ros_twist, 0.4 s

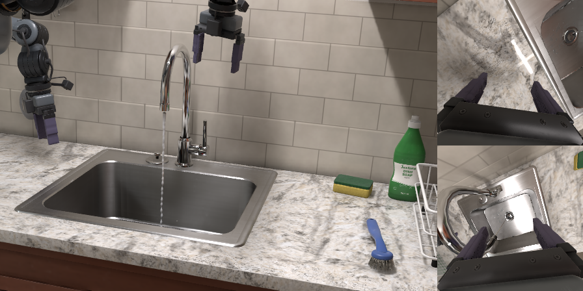R 379 -514 498, 14 10 -99, -17 -98 -12, 94. L 387 -38 242, 0 -17 -99, -70 -70 12, 94. Base. Camera -1052 -870 733, 93 22 -29, 25 -97 5

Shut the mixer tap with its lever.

right_twist: {linear: {x: 0.000, y: 0.000, z: 0.000}, angular: {x: 0.00, y: 0.00, z: 0.00}}
right_gripper: {position: 0.094}
left_twist: {linear: {x: 0.000, y: 0.000, z: 0.000}, angular: {x: 0.00, y: 0.00, z: 0.00}}
left_gripper: {position: 0.094}
cmd_vel: {linear: {x: -0.008, y: -0.206}, angular: {z: 0.000}}
